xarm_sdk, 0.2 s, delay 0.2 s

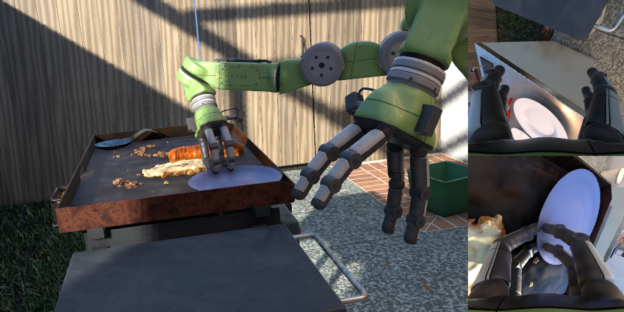R 586 -277 908, -11 58 -81, -15 79 59, 0, tips 19 -14 145, 18 1 143, -18 1 143, -18 -14 146. L 509 315 1000, 48 13 -87, -82 -27 -50, 126, tips 18 74 147, 18 -74 147, -18 -74 147, -18 74 147. Camera 726 837 1212, -15 -96 -24, -98 17 -8
right.set_servo_cartesian([585.6, -277.4, 907.9, 144.0, -0.2, -169.2])
right.set_gripper_position(0)
right.move_thumb(18.8, -14.2, 145.2)
right.move_index(18.4, 1.1, 143.1)
right.move_middle(-18.4, 1.1, 143.0)
right.move_ring(-18.4, -13.7, 146.4)
left.set_servo_cartesian([508.6, 315.4, 999.6, -150.2, -1.5, -72.6])
left.set_gripper_position(850)
left.move_thumb(18.4, 74.0, 146.6)
left.move_index(18.4, -74.1, 146.5)
left.move_middle(-18.4, -74.1, 146.5)
left.move_ring(-18.4, 74.1, 146.5)

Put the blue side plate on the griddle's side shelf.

right.set_servo_cartesian([585.4, -276.8, 942.4, 145.0, -0.1, -169.2])
right.move_thumb(18.4, 16.3, 126.0)
right.move_index(18.4, -35.9, 113.1)
right.move_middle(-18.4, -35.8, 113.0)
right.move_ring(-18.4, 34.3, 109.4)
left.set_servo_cartesian([509.0, 315.3, 999.4, -150.2, -1.5, -72.6])
